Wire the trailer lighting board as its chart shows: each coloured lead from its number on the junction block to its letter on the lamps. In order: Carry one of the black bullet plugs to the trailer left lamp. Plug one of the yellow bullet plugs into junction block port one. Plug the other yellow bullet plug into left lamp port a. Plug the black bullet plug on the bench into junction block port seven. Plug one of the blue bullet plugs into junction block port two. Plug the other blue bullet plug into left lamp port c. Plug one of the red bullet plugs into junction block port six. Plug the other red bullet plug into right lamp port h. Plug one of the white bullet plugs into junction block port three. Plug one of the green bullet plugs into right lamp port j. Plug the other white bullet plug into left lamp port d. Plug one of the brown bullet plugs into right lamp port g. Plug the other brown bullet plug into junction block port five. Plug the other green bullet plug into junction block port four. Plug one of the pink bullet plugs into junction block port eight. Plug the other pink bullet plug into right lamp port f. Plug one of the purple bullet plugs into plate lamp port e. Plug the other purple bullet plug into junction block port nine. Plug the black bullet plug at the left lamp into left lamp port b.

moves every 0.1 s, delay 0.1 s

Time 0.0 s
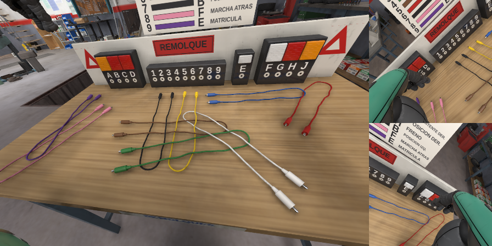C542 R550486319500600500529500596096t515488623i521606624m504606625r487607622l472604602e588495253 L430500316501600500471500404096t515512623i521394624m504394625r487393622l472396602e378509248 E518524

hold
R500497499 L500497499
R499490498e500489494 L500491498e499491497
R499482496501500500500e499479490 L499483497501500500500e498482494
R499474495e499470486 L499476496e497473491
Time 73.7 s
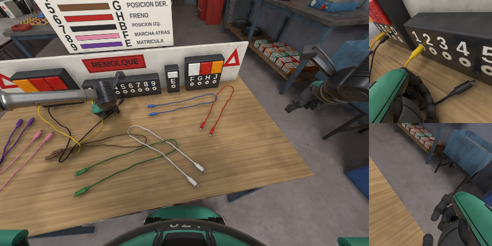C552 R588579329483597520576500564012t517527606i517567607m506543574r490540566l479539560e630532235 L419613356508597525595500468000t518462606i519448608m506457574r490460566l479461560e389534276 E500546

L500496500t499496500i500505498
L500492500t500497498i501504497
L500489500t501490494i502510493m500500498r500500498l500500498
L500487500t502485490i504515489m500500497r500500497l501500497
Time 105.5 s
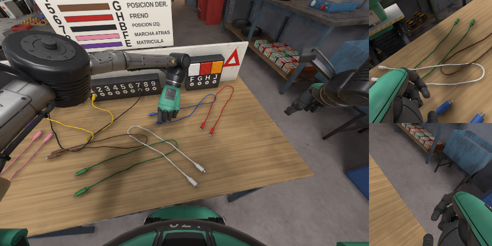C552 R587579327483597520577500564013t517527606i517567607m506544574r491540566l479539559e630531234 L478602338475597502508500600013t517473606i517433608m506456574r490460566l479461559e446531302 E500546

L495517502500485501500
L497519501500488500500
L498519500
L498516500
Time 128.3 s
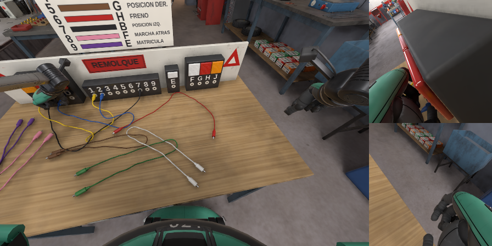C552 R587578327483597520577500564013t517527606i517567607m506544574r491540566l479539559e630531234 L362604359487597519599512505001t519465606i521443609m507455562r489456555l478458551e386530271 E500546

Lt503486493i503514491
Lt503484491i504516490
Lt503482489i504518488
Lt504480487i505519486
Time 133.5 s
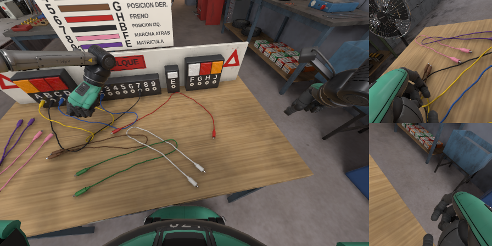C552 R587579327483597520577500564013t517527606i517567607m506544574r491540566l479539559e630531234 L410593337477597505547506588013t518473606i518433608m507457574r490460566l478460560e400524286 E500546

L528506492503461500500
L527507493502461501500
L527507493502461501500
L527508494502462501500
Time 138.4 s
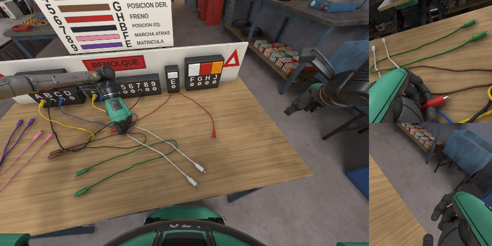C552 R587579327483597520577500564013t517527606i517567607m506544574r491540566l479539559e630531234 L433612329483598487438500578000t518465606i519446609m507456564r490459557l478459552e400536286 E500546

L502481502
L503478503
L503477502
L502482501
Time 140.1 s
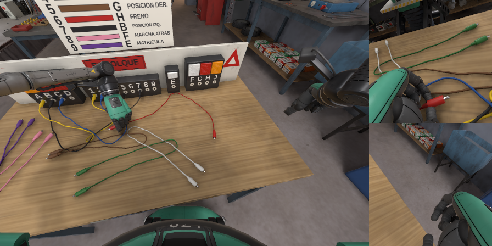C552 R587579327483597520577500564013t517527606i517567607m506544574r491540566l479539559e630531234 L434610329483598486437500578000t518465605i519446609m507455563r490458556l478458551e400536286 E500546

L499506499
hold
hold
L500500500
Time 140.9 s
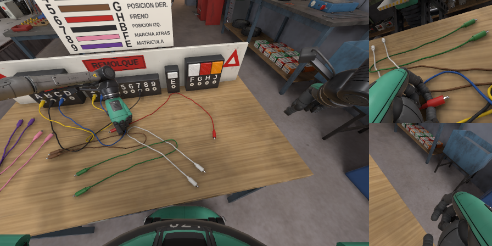C552 R587579327483597520577500564013t517527606i517567607m506544574r491540566l479539559e630531234 L433613329483598487437500578000t518465605i519446609m507455563r490458556l478458551e400537286 E500546

Li505523481r500499499
Lt502487494i503515488m500500503r500500502l501501502
Lt500499499i500499496m500501506r500501504l501501503
Lt500507502i499488498m500503509r500502508l501502508
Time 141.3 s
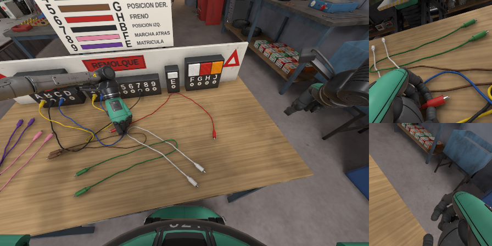C552 R587579327483597520577500564013t517527606i517567607m506544574r491540566l479539559e630531234 L433613329483598487437500578000t518465606i519446609m507456564r490458557l478459552e400537286 E500546

Lt500508502i498487498m499501508r500501505l500501504
Lt499509503i498488500m499500506r500500502
Lt500504500i499495500r500500502l500500502
Lt500502499i500500501l500500502
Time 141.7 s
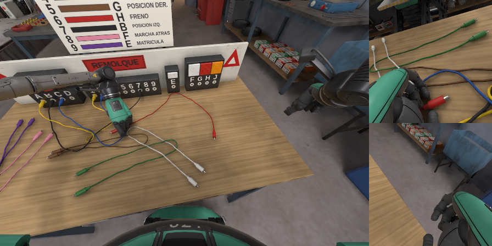C552 R587579327483597520577500564013t517527606i517567607m506544574r491540566l479539559e630531234 L433613329483598487438500578014t517473607i517432607m506457574r490459563l478460557e400537286 E500546

L500500500i500502500r500501503
L500499500t500497499l500501501e500496500
L500497500t500494498i500503498m500500498r500500498l501501499
L500491500m500500497l501500497
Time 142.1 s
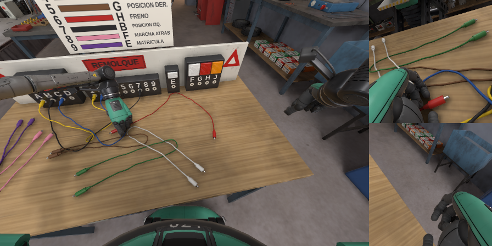C552 R587579327483597520577500564013t517527606i517567607m506544574r491540566l479539559e630531234 L433613329483598487437500578013t517473606i517433608m506457574r490460566l478461559e401536286 E500546

L500485500t500496499r500500497
L501482500t500504501i500499501m500499502r500500502l500500502
L501483501m500500502r500500502l500501503
L502484502m500500502
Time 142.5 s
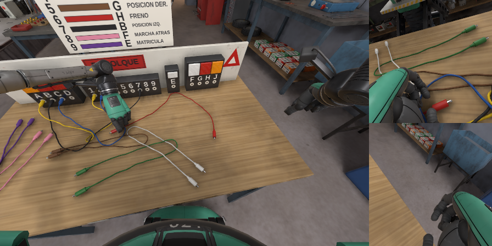C552 R587578327483597520577500564013t517527606i517567607m506544574r491540566l479539559e630531234 L434607329483598487438500578010t518470605i518434607m506457573r490460564l479461558e400534286 E500546

L503485503m500500501r500500501l500500501
L503489502
L502495501
hold
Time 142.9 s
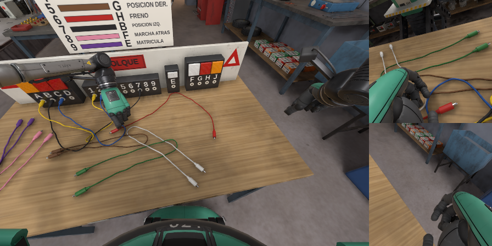C552 R587578327483597520577500564013t517527606i517567607m506544574r491540566l479539559e630531234 L435602330483598487438500578013t518473606i518433607m506457574r490460566l479461559e399532286 E500546

hold
L499502500
L496513499500503500500
L493524497499506501500
L493526496
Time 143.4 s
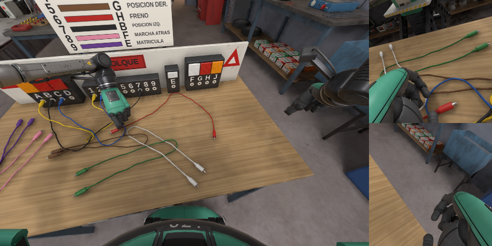C552 R587578327483597520577500564013t517527606i517567607m506544574r491540566l479539559e630531234 L434605330483598487439500580013t518473606i518433607m506457574r490460566l479461560e400534287 E500546

L496519498500502500500
L499512499
L500508499
hold
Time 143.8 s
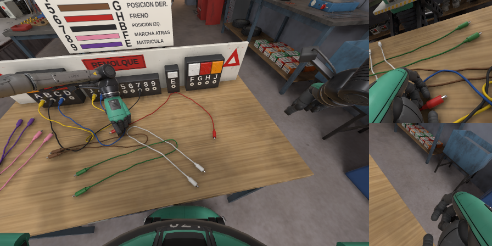C552 R587578327483597520577500564013t517527606i517567607m506544574r491540566l479539559e630531234 L432612329482598487442500581013t518473606i518433607m506457574r490460566l479461560e401536287 E500546

hold
hold
hold
L499501500t500495500i500505500
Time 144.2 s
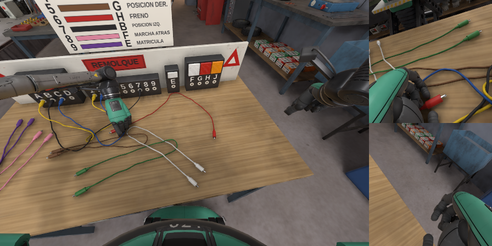C552 R587578327483597520577500564013t517527606i517567607m506544574r491540566l479539559e630531234 L432613329482598487442500581013t518473606i518433607m506457574r490460566l479461560e401536287 E500546

hold
L499501500
Li501505500
Li501505500
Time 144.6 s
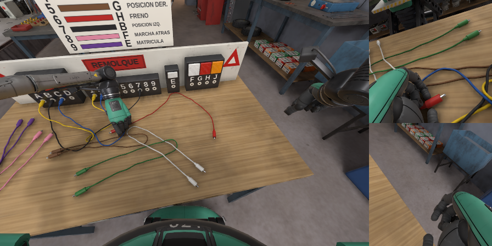C552 R587578327483597520577500564013t517527606i517567607m506544574r491540566l479539559e630531234 L432613329482598487442500581007t518469606i518437608m506457574r490460566l479461560e401536287 E500546

L500500500t500498500
L500498500t500497500i500505500
L500496500t500496500i500505500
L501492501t500497499i500504498
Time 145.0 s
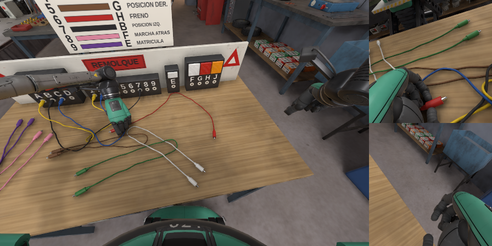C552 R587578327483597520577500564013t517527606i517567607m506544574r491540566l479539559e630531234 L432613329482598487442500581003t518467606i519442608m506457574r490460566l479461560e401536287 E500546

L502488501t501487493i502512492m500500497r500500498l500500498
L502483501t502479487i504519486r500500497l501500497
L502479502t503478487i505520486m500500497
L503477502m500500497r500500497l501499497
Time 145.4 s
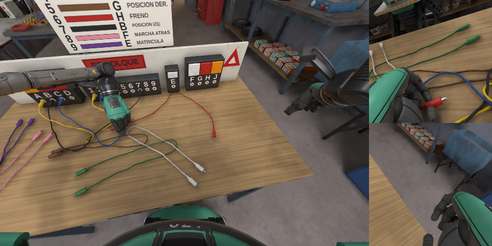C552 R587578327483597520577500564013t517527606i517567607m506544574r491540566l479539559e630531234 L432608330482598487442500581000t517465605i519444607m506457571r490460564l479461557e400534286 E500546

L503479502m500500497r500500497
L501487501m500500497l500500498
L500494500m500500497r500500497l500500498
hold
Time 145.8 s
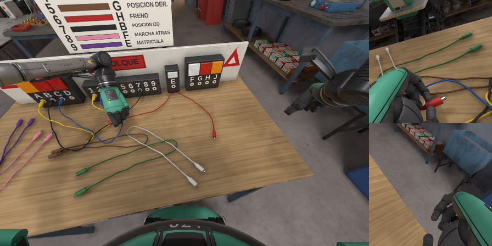C552 R587578327483597520577500564013t517527606i517567607m506544574r491540566l479539559e630531234 L433601330482598487442500581000t518465606i519444608m506457568r491460561l479460555e400532286 E500546

Lm500500497r500499497l500499498
L500500500
L501495501500503501500
L502485503500507501500m500499498r499499499l500499498e506489504
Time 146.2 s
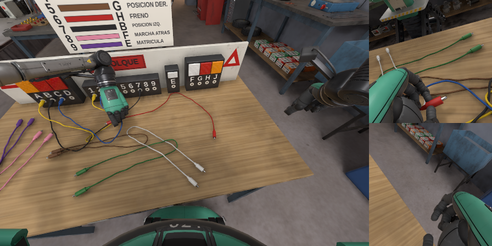C552 R587578327483597520577500564013t517527606i517567607m506544574r491540566l479539559e630531234 L433600330482597487443500582000t518465606i519444608m506457565r491459557l479459552e400531286 E500546

L503479506501515502500
L505478509502525502500
L506483510503532503500m500499499r500499499
L507487511503534503500
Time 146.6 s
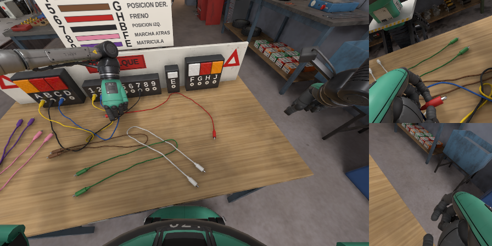C552 R587579327484597520577500564013t517527606i517567607m506544574r491540566l479539559e630531234 L434594333477597494464497593000t518465606i519444608m506456563r490458557l478459551e404527289 E500546

L506491512504534503500
L506493512504534503500e514485506
L505494512504534502500e512481504
L505496512504534501500e508484502
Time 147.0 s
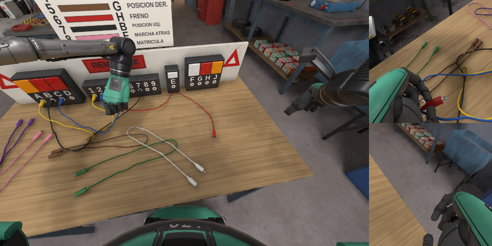C552 R587579327484597520577500564013t517527606i517567607m506544574r491540566l479539559e630531234 L437590339475596514517490598000t518465606i519444608m506455562r490458556l478459551e411521292 E500546

L505499512504534501500e503488499
L505499513505534500500
L504500513505534500500
L504502514504534499500
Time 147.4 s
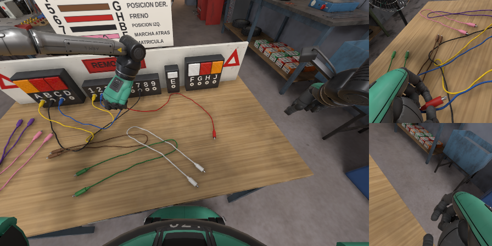C552 R587579327483597520577500564013t517527606i517567607m506544574r491540566l479539559e630531234 L439590345485594530560485579000t518465606i519444608m506455562r490458556l478459551e411517292 E500546

L504503515504534498500
L504504516504534498500
L504506518504535498500
L504509520504535497500
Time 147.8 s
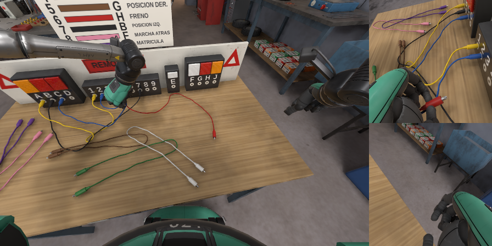C552 R587579327483597520577500564013t517527606i517567607m506544574r491540566l479539559e630531234 L441591351501593537586480547000t518465606i519444608m506455562r490458556l478459551e408516290 E500546

L503513521503530497500
L503516521502521498500
L502517518501511499500
L502514512501504499500
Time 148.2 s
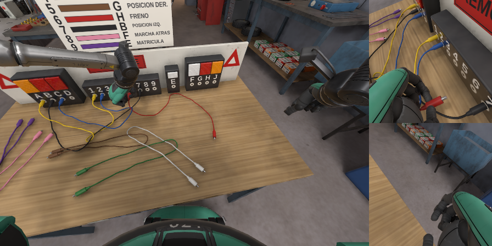C552 R587578327483597520577500564013t517527606i517567607m506544574r491540566l479539559e630531234 L443596359518591537596476512000t518465606i519444608m506455562r490458556l478459551e404517288 E500546

L500509506
hold
L499501500
hold
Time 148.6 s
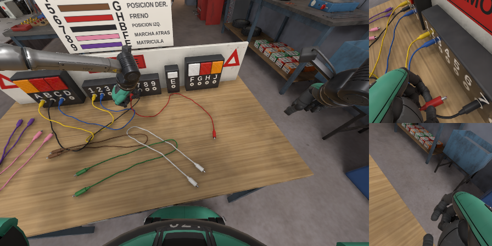C552 R587578327483597520577500564013t517527606i517567607m506544574r491540566l479539559e630531234 L443599362519591538596476510000t518465606i519444608m506455562r490458556l478459551e405520289 E500546

hold
L499503506497499499500
L497507512494497498500
L496509516491495498500
L495509517491495498500
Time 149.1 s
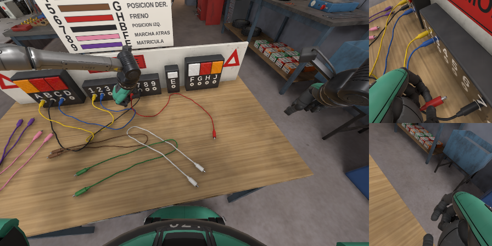C552 R587578327483597520577500564013t517527606i517567607m506544574r491540566l479539559e630531234 L443601364519592534596475513000t518465606i519444608m506455562r490458556l478459551e407521291 E500546

L496506515493497498500
L496505512496498499500
L498502508
L498500507
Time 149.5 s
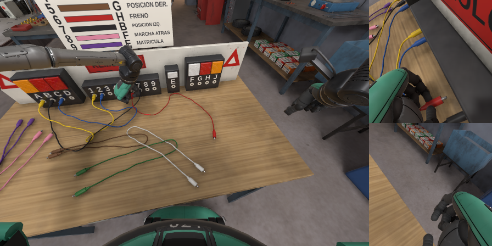C552 R587579327483597520577500564013t517527606i517567607m506544574r491540566l479539559e630531234 L441604370520595526594474520000t518465606i519444608m506455562r490458556l478459551e414525295 E500546

L499499506
L499499506
L499500506
L499500507
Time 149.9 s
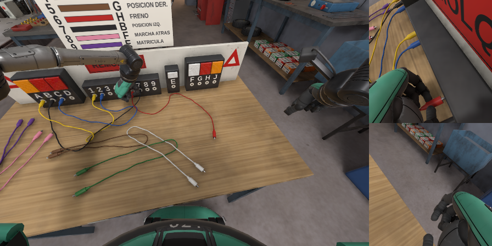C552 R587579327483597520577500564013t517527606i517567607m506544574r491540566l479539559e630531234 L441604372520594526594474520000t518464606i519444608m506455562r490458556l478459551e415526295 E500546

hold
hold
L499499503
hold
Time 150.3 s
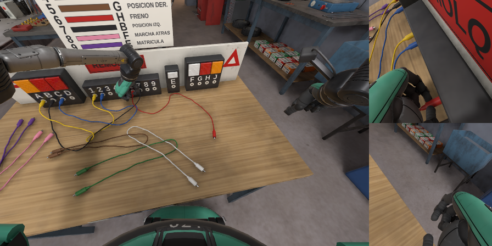C552 R587578327483597520577500564013t517527606i517567607m506544574r491540566l479539559e630531234 L441604373520594526594474521000t517464606i519444608m506455562r490458556l478459551e416526296 E500546

hold
L499499505
L499499507
L500500509
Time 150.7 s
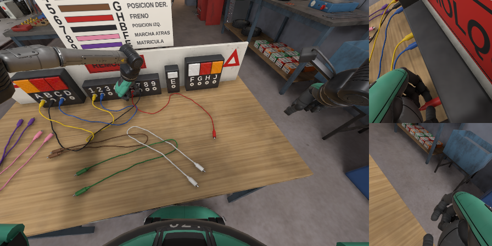C552 R587578327483597520577500564013t517527606i517567607m506544574r491540566l479539559e630531234 L440604374520594526594474521000t517464606i519444608m506455562r490458556l478459551e416526296 E500546

L501500509
L500500508
L500499506
L498499507
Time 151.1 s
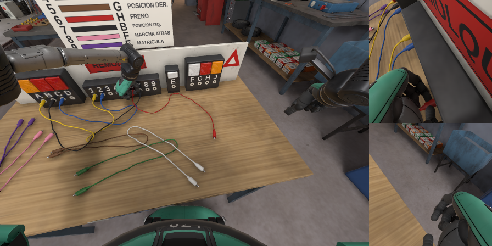C552 R587578327483597520577500564013t517527606i517567607m506544574r491540566l479539559e630531234 L440604375520594526594474521000t516464605i519444608m506455562r490458556l478459551e418527297 E500546

L496500507
L496500507
hold
L498500508
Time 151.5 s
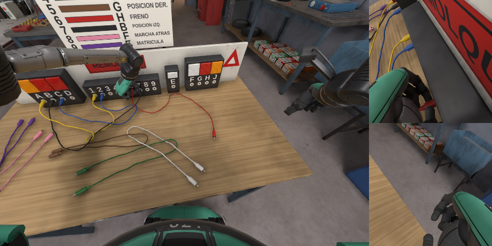C552 R587578327483597520577500564013t517527606i517567607m506544574r491540566l479539559e629531235 L440604376520594526594474521000t516464605i519444608m506455562r490458556l478459551e417527297 E500546

hold
hold
L498500508
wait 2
R496502502500508500500 L499500504
R492503502500517500500 L500500500t504484491i504517490
R486504502499528500500 L500500500t501494497i501506497
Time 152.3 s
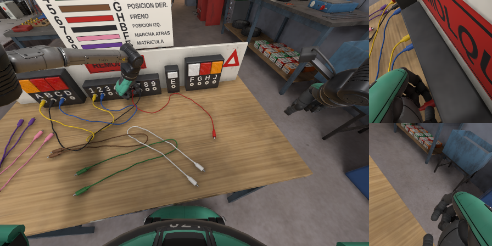C552 R586579327485596521581500559013t517527606i517567607m506544574r491540566l479539559e629532239 L440604376520594527594474521000t516464605i519444608m506455562r490458556l478459551e417527297 E500546

R484505501499535500500 L500500500499500500500t499500500i500499500
R484504500500534500500 L500499501t499501500
R486504500500530499500 L499498500t499502500i500499500
R487503500500527500500e482496541 L499497499t500503500i500499500
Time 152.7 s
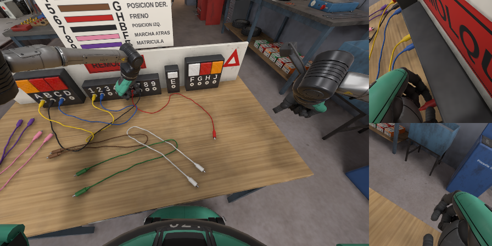C552 R582580326493596525597500525013t517527606i517567607m506544574r491540566l479539559e626535254 L440604375520594526594474521002t516465606i518441608m506455562r490458556l478459551e417526296 E500546

R487504500499526500500e480477539 L499494497t500504499i500497499
R487502500500527500500e480464535 L498490495
R488503500499529500500e476466534 L497487493t500501500i499497499m500501502r500501501l500501501
R486503500500533500500e471470534 L497484487500502501500t501499501m500501506r500503503l501503503
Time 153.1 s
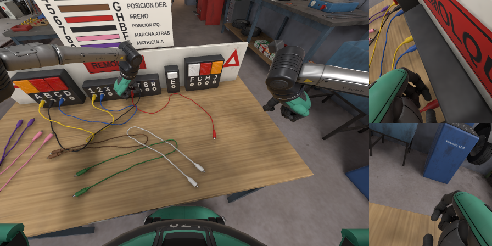C552 R577582326503596526599500488013t517527606i517567607m506544574r491540566l479539559e618529269 L440602374520594526594474521008t515469605i518439608m506455562r490458556l478459551e416525295 E500546

R483504500499537500500e469478533 L497478479500506502500t501502501i499496500r500502506l500502505
R481505500499540500500e467480531 L490473466500515504500t501504501i499496501m500500506
R481506500499541500500 L480469454500525506500i500497500m500500506l500500503
R481504501500541500500 L471469447501533509500t501502500r500500502l500499503
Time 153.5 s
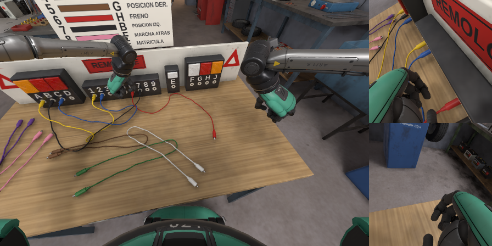C552 R571584326515597521582500442013t517527606i517567607m506544574r491540566l479539559e606519282 L438594366519595525597477512011t516471606i517435608m506456569r490460561l478461555e407519290 E500546

R481505500500540501500 L468473444502536509500i500499500m500500504r500500502
R482506501501540501500e476484513 L466478445503537509500r500500502l501500502e442515424
R482506501501539501500 L465481448504536508500r500500502e447535414
R482504502501539500500 L469485455505530507500r500500502l501500501e461543416
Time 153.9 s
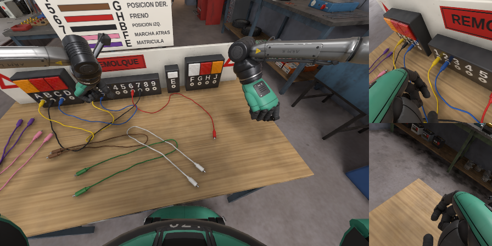C552 R563586326525596508532500405013t517527606i517567607m506544574r491540566l479539559e594515290 L424582342517597519591492460013t517473606i517433608m506456574r490460564l478461558e378521256 E500546

R482507500500540501500 L473489463504522505500l500500501
R484507502500540501500 L481492475503513503500
R485508502500541501500 L487495484501506501500
R483508502500541501500 L494498492
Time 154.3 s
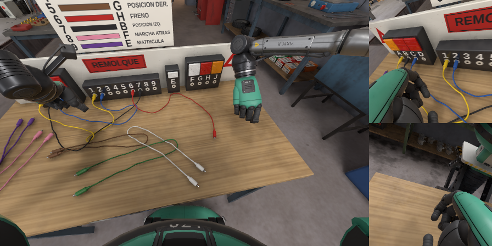C552 R556588326526596494477500403013t517527606i517567607m506544574r491540566l479539559e593520292 L414577329517596521577500436014t517473606i517433608m506456574r490460566l479461559e373534233 E500546

R482508501500541501500
R482508501501540501500
R483509500501540500500
R482509500501541500500
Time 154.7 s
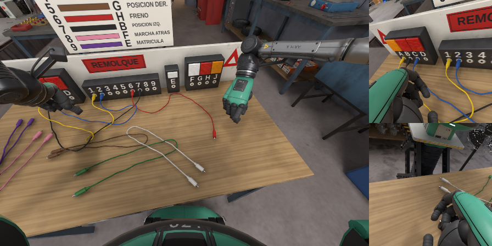C552 R549591326520596482434500425013t517527606i517567607m506544574r491540566l479539559e597522290 L413577327517596520577500436014t517473606i517433608m506456574r490460566l478461559e373534232 E500546

R481510499501541501500
R480511499501541501500
R479513499501540501500
R478514499501534501500
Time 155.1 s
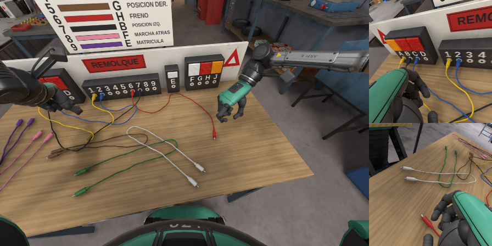C552 R540596326507596474402501479013t517527606i517567607m506544574r491540566l479539559e607524282 L413577327517596520577500436014t517473606i517433608m506456574r490460566l478461559e373534232 E500546

R478516499501525501500
R483515499501515501500
R489514499
R495509499
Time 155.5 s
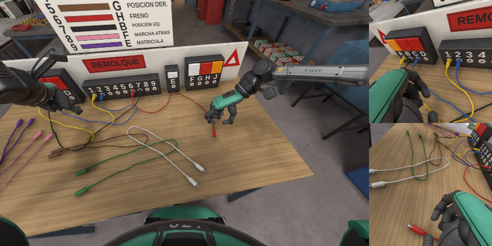C552 R532601326498596473400500509013t517527606i517567607m506544574r491540566l479539559e608525281 L413577327517596520577500436014t517473606i517433608m506456574r490460566l478461559e373534232 E500546

hold
hold
hold
R500514498500498500500
